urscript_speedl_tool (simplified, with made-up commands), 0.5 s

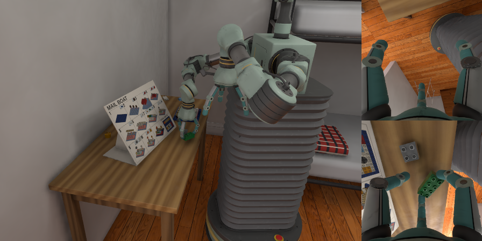R 39 670 1208, -4 100 4, 64 5 -77, 66, tips 0 -37 146, 37 21 148, -37 22 147. L 162 371 860, 0 100 0, -2 0 100, 142, tips 0 82 147, 71 -41 147, -71 -41 147. Base. Camera 714, 1 44 90, 100 -2 0

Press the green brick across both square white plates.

right: speedl(in_tool([0.177, -0.167, -0.045, 0.00, -0.04, -0.58]), a=5)
right: rq_move(167)
right: set_thumb([0.000, 0.000, 0.000])
right: set_index([-0.009, -0.005, -0.005])
right: set_middle([0.010, -0.005, -0.005])
left: speedl(in_tool([0.000, 0.001, 0.000, 0.00, 0.00, 0.00]), a=5)
left: rq_move(0)
left: set_thumb([0.000, 0.000, 0.000])
left: set_index([0.000, 0.000, 0.000])
left: set_middle([0.000, 0.000, 0.000])
set_base([0.000, 0.000, 0.000])
